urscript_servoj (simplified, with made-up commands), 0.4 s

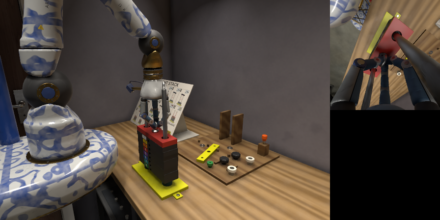R joints 6 2 -5 138 1 39 -13, 343 -54 196, 2 0 -100, 100 1 2, 0, tips 0 -9 144, 4 3 142, -5 2 142. Torso joints 578. Base. Camera 21 -615 431, 52 81 -28, 84 -54 -3
servoj([0.1050, 0.0365, -0.0891, 2.4133, 0.0146, 0.6724, -0.2196])
rq_move(255)
set_thumb([0.000, -0.009, 0.144])
set_index([0.004, 0.003, 0.142])
set_middle([-0.005, 0.002, 0.142])
set_torso([0.578])
set_base([0.000, 0.000, 0.0000])

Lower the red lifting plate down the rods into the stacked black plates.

servoj([0.1047, 0.0427, -0.0889, 2.4152, 0.0148, 0.6647, -0.2194])
rq_move(243)
set_thumb([0.000, -0.017, 0.145])
set_index([0.013, 0.008, 0.144])
set_middle([-0.013, 0.008, 0.144])
